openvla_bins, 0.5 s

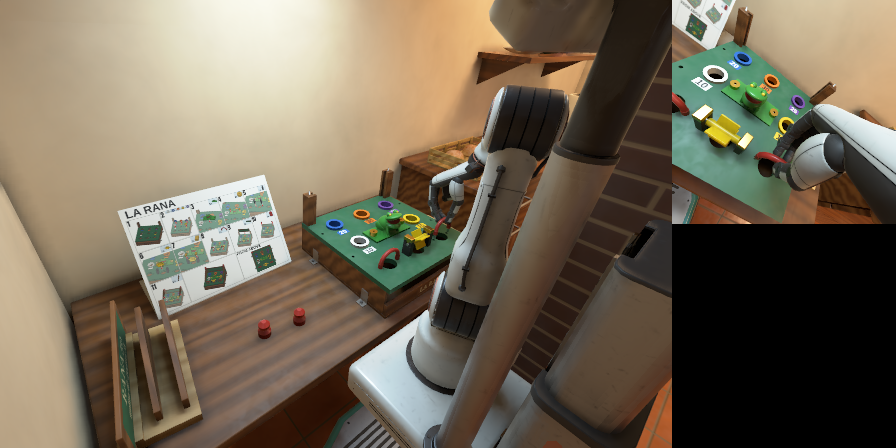R 349 -23 1073, 5 91 42, -64 -30 71, 7, tips 21 52 176, 33 81 178, 8 80 178, -14 61 79, -31 60 72. Base. Camera 705, 5 -85 -52

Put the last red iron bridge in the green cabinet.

128 132 131 132 126 132 0 128 128 128 128 128 128 128 128 128 128 128 128 128 128 128 128 128 128
